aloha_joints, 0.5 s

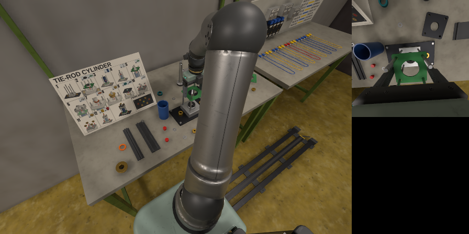R joints 44 24 13 103 -6 54 -30, 453 -277 152, 0 1 -100, 1 -100 -1, 89. Torso joints 533. Base. Camera -3 110 679, 53 -33 -78, -53 -85 0
[0.771, 0.414, 0.221, 1.799, -0.099, 0.940, -0.519, 0.81, 0.533, 0.000, 0.000, 0.000]

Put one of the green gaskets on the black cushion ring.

[0.761, 0.511, 0.210, 1.855, -0.132, 0.788, -0.493, 0.72, 0.533, 0.000, 0.000, 0.000]
